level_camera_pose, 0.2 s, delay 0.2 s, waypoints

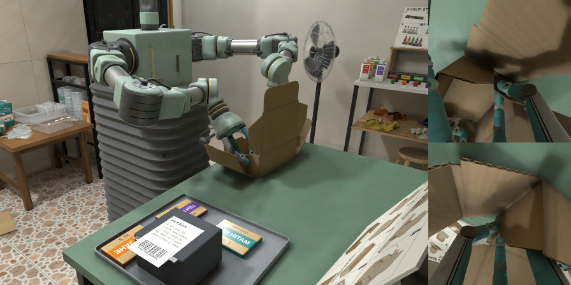R 99 408 874, 50 74 -45, 67 0 74, 0, tips 0 -8 146, 6 5 146, -4 4 146. L 227 408 1019, 14 98 -13, 92 -8 38, 70, tips 0 4 144, 97 -56 127, -10 -7 140. Base. Camera 454, 0 38 93, 100 -1 0
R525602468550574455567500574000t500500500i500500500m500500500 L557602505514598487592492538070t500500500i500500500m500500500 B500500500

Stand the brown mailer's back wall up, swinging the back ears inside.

R525603468549575455567500574021t500521487i477485480m524484480 L557602504514598487592492538053t500494497i494498503m515511487
